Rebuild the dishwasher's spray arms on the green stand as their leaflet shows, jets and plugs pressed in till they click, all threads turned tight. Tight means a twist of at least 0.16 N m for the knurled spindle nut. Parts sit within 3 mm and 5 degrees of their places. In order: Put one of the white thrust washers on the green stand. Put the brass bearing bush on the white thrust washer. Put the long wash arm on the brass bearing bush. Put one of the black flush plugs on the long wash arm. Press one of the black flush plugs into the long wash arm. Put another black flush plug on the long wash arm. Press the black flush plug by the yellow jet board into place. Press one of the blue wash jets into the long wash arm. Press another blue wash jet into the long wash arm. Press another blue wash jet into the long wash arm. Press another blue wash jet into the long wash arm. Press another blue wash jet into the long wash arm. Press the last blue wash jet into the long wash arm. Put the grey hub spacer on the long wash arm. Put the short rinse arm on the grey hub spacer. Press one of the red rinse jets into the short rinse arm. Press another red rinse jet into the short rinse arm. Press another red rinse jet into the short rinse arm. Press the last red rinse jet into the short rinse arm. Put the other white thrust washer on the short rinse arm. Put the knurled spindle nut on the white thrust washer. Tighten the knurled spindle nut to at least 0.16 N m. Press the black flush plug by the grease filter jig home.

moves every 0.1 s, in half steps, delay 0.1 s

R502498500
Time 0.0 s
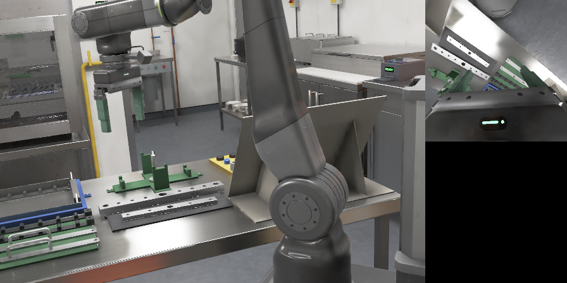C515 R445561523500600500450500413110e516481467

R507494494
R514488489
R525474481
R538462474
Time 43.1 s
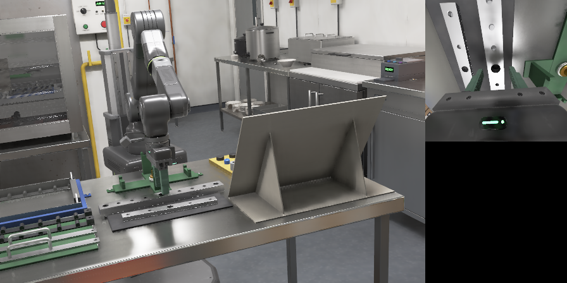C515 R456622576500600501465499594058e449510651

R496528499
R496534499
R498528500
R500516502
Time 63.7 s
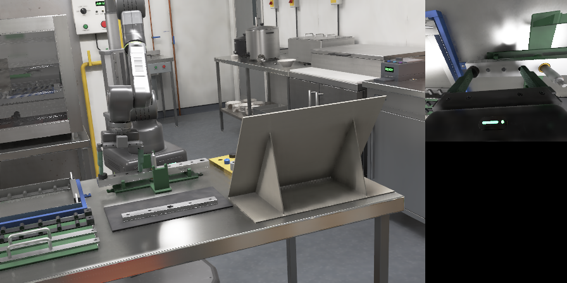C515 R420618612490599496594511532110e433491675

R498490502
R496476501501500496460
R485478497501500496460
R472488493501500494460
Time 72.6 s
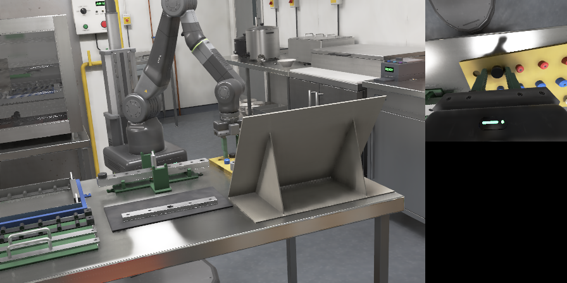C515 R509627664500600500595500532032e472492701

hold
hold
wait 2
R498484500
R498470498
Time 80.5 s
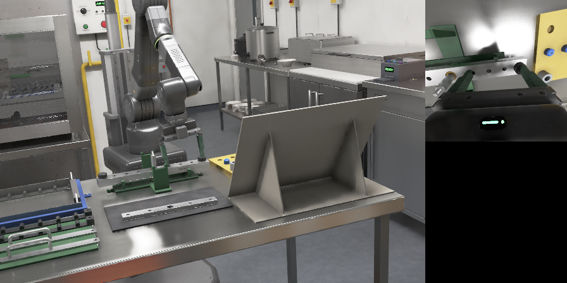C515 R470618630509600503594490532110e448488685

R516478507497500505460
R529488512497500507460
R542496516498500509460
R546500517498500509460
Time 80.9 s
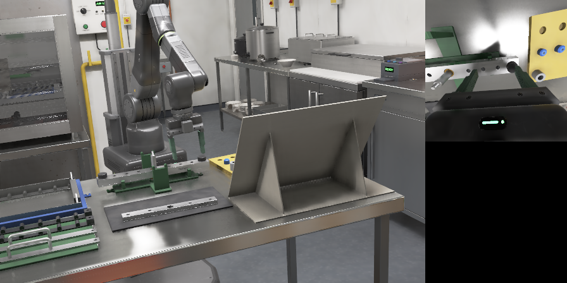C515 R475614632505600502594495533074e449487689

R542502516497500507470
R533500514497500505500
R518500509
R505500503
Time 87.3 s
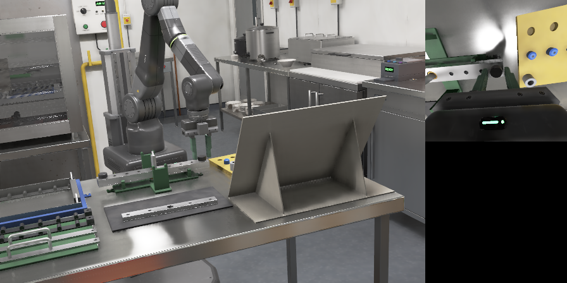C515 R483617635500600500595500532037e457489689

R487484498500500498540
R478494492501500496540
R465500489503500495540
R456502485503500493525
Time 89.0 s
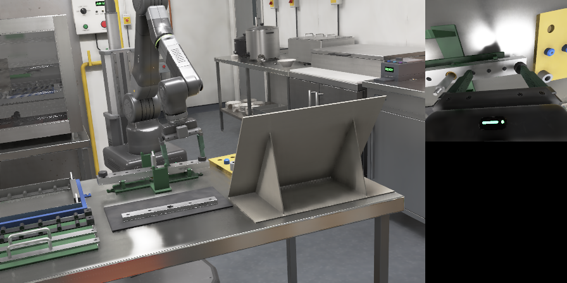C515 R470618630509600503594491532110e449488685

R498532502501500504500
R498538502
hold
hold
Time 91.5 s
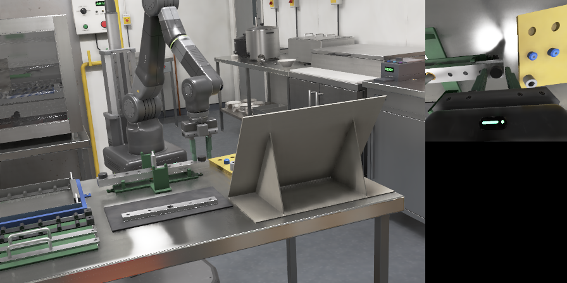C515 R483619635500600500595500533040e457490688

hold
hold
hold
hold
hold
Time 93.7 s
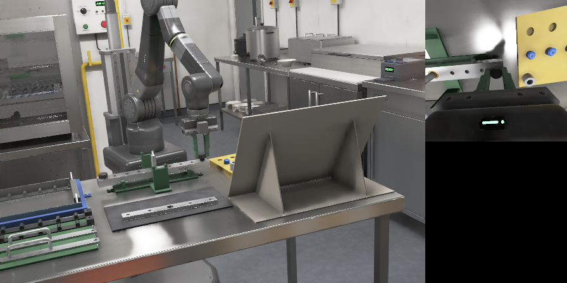C515 R483617635500600500595500533026e456489690

R498478500
R498474502
R498476502
R500484502
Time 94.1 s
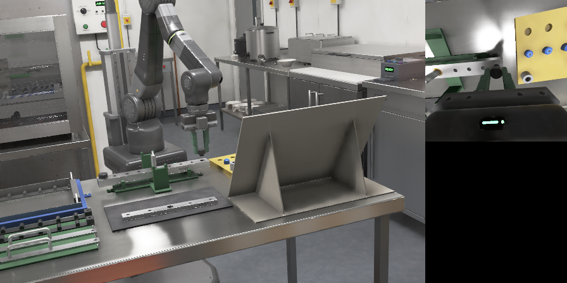C515 R483612635500600500595500532026e454488692

hold
hold
R498500500
hold
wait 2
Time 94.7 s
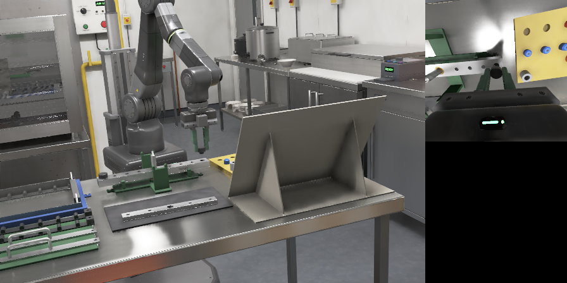C515 R483611635500600500595500532026e453487692

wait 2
R498512502
R500526502
R500530500
R498524500
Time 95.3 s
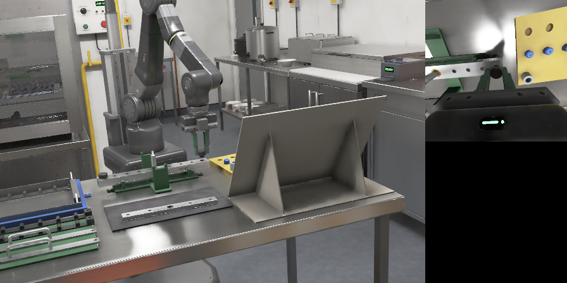C515 R484615635500600500595500532026e455488691

R498520502498500498500
R498516502
hold
R498504500
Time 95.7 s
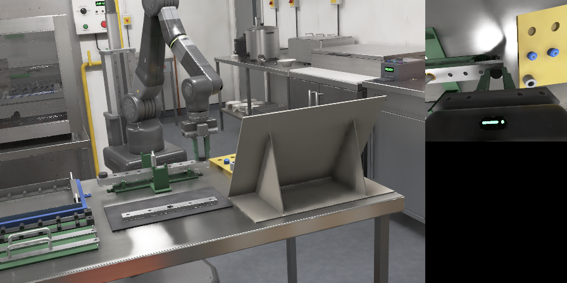C515 R484619635500600499595500533026e457489689

hold
hold
R498502500
R498498500500500500511
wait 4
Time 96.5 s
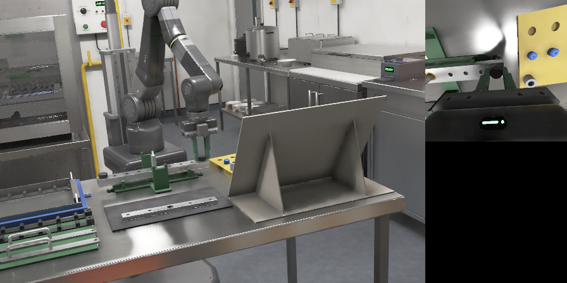C515 R483619635500600499595500533037e457489689

hold
R500496502
R500488502
R498478500500500500540
R494478499500500500540
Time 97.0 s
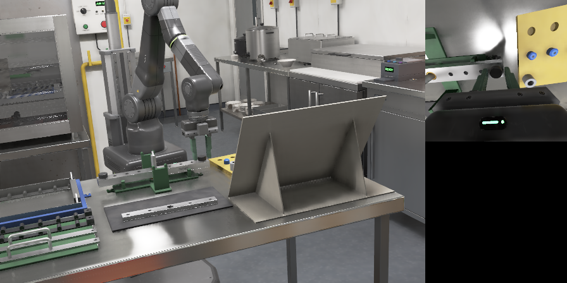C515 R484618635500600499595500533037e456489689

R487484498502500498540
R476492493501500496540
R463498487501500494540
R454500485503500493540
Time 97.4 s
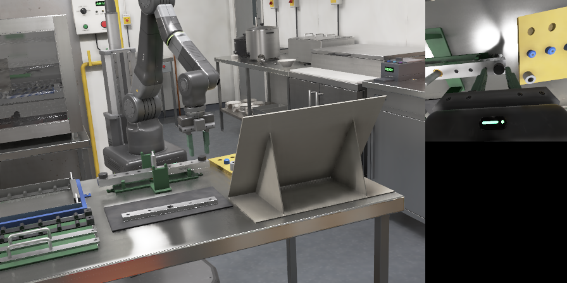C515 R481614634502600500595498533052e453488691

R452500485503500493537
R461502488503500493500
R472502492501500496500
R485500497
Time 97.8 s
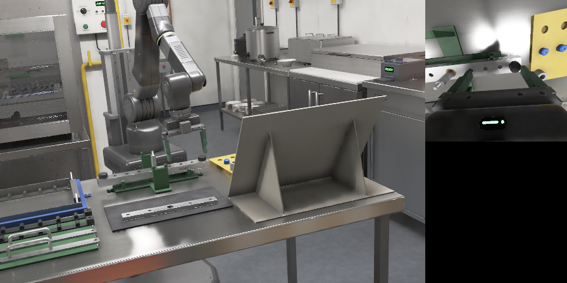C515 R471615630507600502594492532110e448487688

R494498501500500500500
hold
hold
R500508500
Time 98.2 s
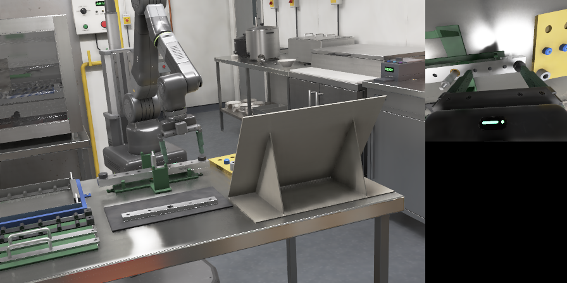C515 R469615630508600502594491532110e447487688

R498518500
R498520502
R500518502
R500520502
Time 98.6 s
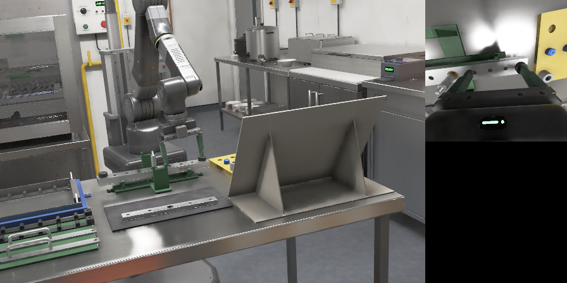C515 R469618630509600502594491532110e448488686

R498526502
R498534502
R500538502
R500540502
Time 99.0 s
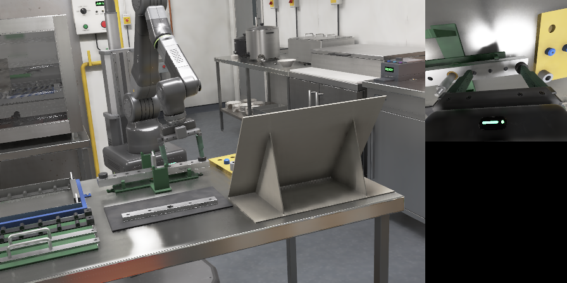C515 R469618630510599502594490532110e449488685

hold
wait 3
R500526502
R500510502
R500494502
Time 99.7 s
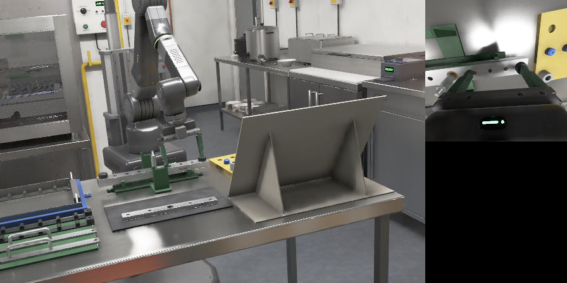C515 R469618629510599503594490532110e448488685

R503478504499500504460
R516476507499500504460
R529486510497500507460
R542498514498500509500
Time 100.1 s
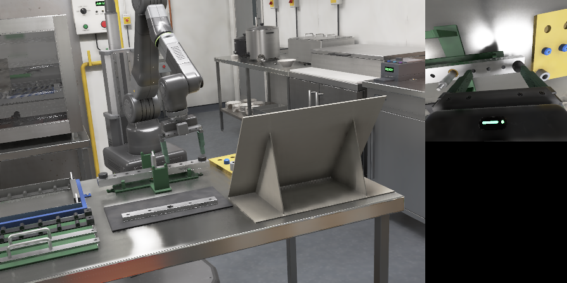C515 R471615630508600503594492532110e448487688

R551500518498500509460
R546500517497500507460
R536500515497500505470
R518500509
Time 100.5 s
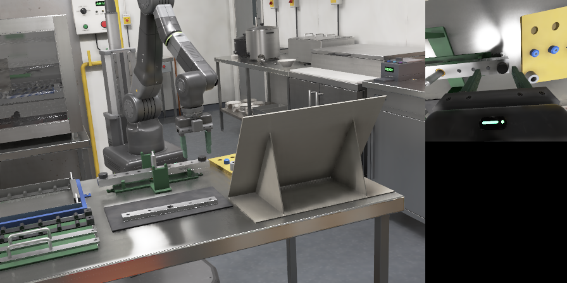C515 R481615633501600501595499532070e454488690

R505502503
R498508502500500500500
R498516502
R500518500
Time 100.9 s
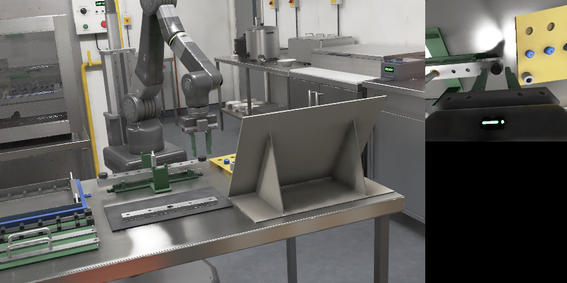C515 R483615634500600500595500532040e455488690

R500518500
R498510502
hold
hold
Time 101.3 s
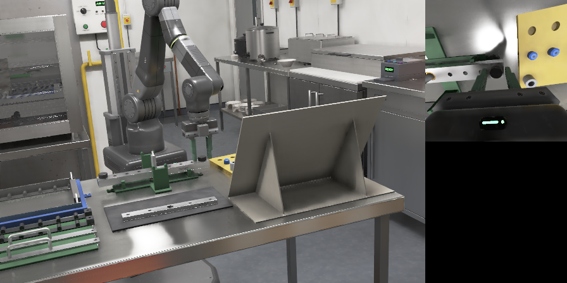C515 R484619634500600500595500532040e457490688

R498500500500500500460
hold
hold
hold
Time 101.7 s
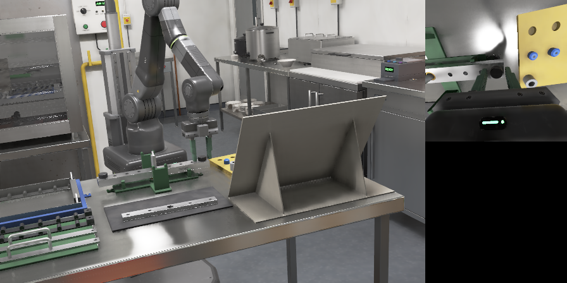C515 R483619634500600500595500532040e457490688

hold
hold
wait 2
R500494502
R500490502500500498500
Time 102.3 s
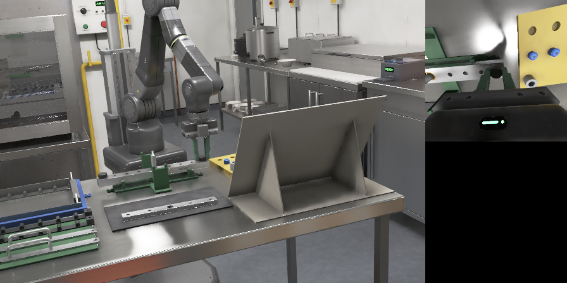C515 R483619634500600500595500532026e457490688

hold
R498494500
hold
hold
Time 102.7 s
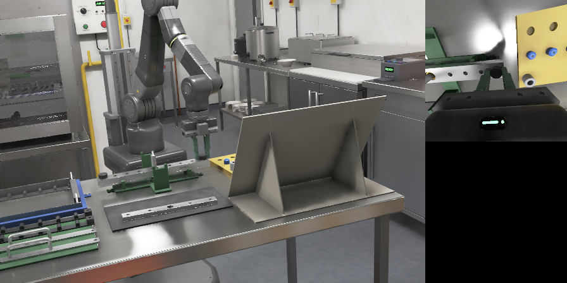C515 R484618634501600500595499532026e457489689

hold
R498502500
R498506500498500502510
R498506502
R498502502500500500500
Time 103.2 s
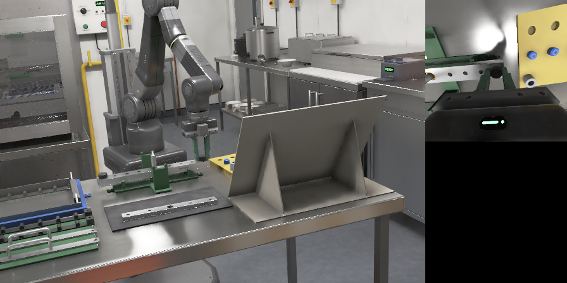C515 R484619634500600500595500532026e457490688

hold
hold
hold
R498484502
R501470504
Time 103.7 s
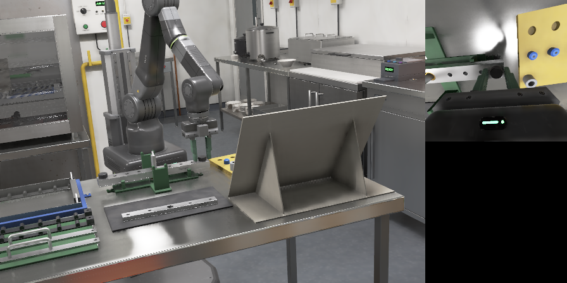C515 R484619634500600500595500532036e457490688

R510470508500498500500
R519478512500492500500
R517486511500480500500
R510494510500468500500
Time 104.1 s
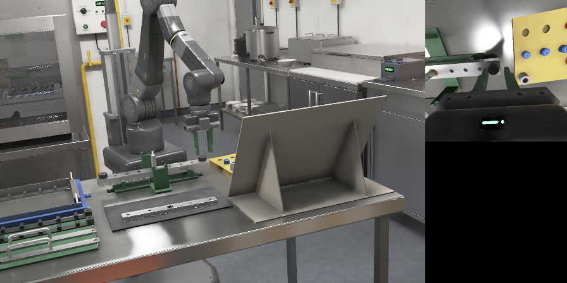C515 R486613636500600500594500535036e455488692

R510498508500464500500
R509500506500464500500
R509500506500462500500
R510500508500462500500
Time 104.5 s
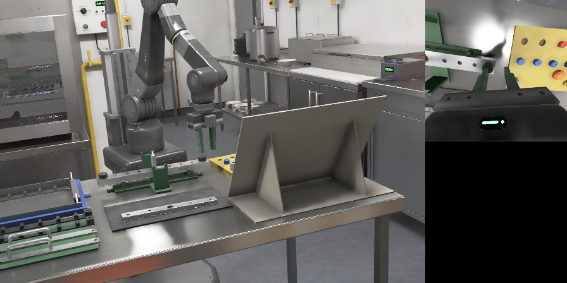C515 R488613637500600500582500558036e456488693

R512500510500464498500
R512500510500464498500
R512500510500462500500
R513502512500462500500
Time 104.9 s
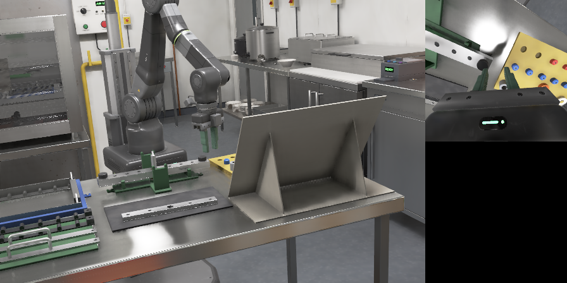C515 R491613639501600500562500579036e457488694

R515502511500464500500
R515502511500464500500
R514502509500462500500
R512502510500462500500
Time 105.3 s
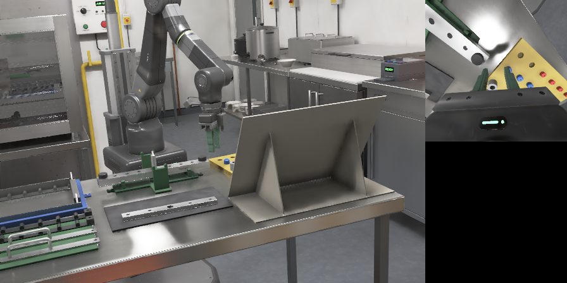C515 R495614641500600500537500593036e459488694

R512502510500464500500
R512502508500464500500
R510502508500462500500
R508502509500462498500
